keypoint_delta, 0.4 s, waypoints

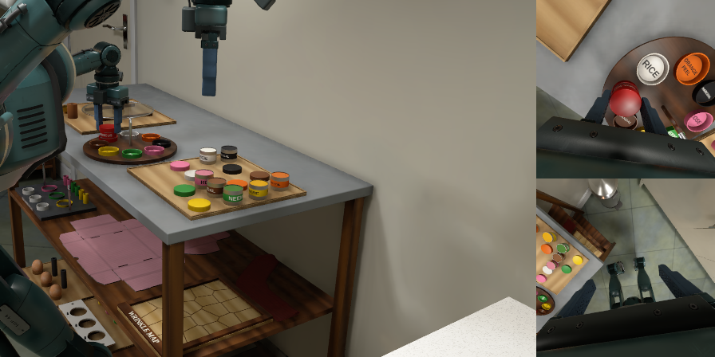R -83 199 980, 0 100 0, 8 0 -100, 110. L -428 496 1682, 0 100 0, 93 1 -37, 51. Base. Camera 1368, 2 35 94, 100 -6 0

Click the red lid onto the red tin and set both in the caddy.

R500500500 L500503500488500504511500495 B499500500
